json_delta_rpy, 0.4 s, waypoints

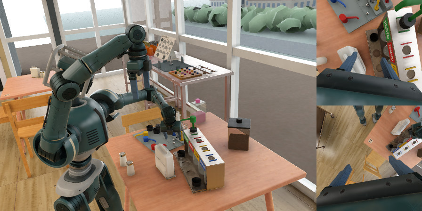R 406 -94 1466, 0 0 -100, 0 100 0, 110. L 389 329 1025, -3 38 -92, 100 9 1, 69. Base. Camera 788 -996 1804, -31 87 -38, 95 30 -8

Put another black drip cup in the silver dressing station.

{"right": {"position": {"x": -0.1, "y": 0.1, "z": 0.0}}, "left": {"position": {"x": -88.5, "y": 118.9, "z": -6.4}, "rotation": {"roll": 0.2, "pitch": 0.1, "yaw": 24.1}}, "base": {"forward": -0.2, "left": 0.0, "turn_left": 0.0}}
